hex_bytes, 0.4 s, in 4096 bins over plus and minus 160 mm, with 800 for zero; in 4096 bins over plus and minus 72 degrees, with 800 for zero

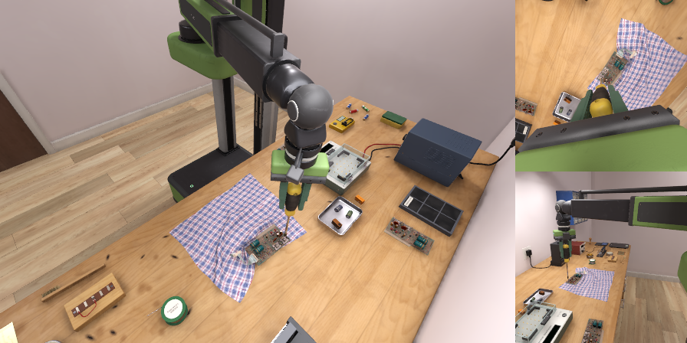R 92 468 369, 0 100 0, -100 0 6, 33. Camera 646, 2 70 71, 100 -3 0

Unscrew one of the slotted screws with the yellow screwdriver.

7F181A7FF802801D02FFD
